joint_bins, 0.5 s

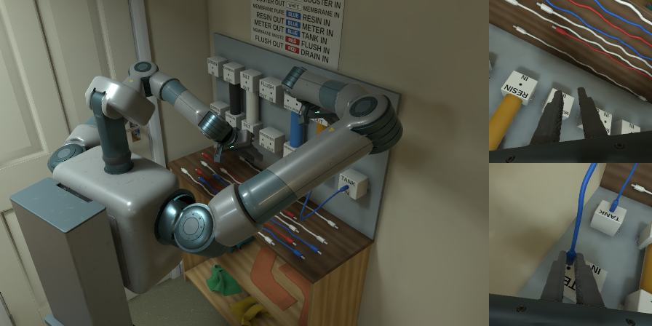R joints 134 40 -117 111 -102 92 -110, 660 -330 441, 54 -45 -71, 25 89 -38, 14. L joints 107 20 -102 125 -124 79 -48, 608 -15 276, 67 -16 -73, -19 91 -37, 25. Torso joints 708. Base. Camera -459 -746 1042, 69 50 -52, 58 -81 -2

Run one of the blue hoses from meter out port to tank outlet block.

124 125 127 119 123 126 126 0 128 128 128 128 128 128 128 49 128 128 128 128
